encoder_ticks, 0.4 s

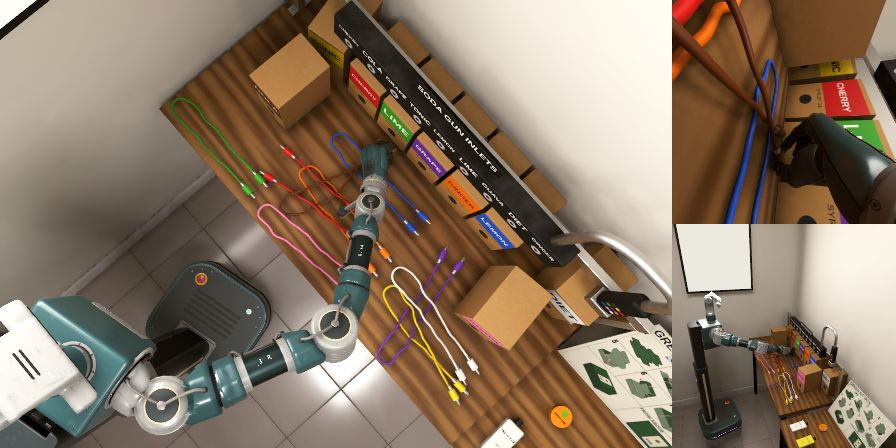R joints 75 37 -107 57 0 0 44, 776 -232 14, 65 -25 -72, 50 85 16, 3, tips 13 33 124, 16 60 125, 6 44 72, -10 40 64, -21 39 57. Torso joints 728. Base. Camera 445 -280 1338, 7 4 -100, 56 -83 1
2905,2472,826,2697,2046,2050,2546,3,13,33,124,16,60,125,6,44,72,-10,40,64,-21,39,57,728,0,0,2048

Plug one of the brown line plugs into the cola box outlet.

2946,2496,787,2766,2065,2004,2560,0,19,66,108,23,28,108,6,44,68,-10,40,59,-21,39,55,728,0,0,2048
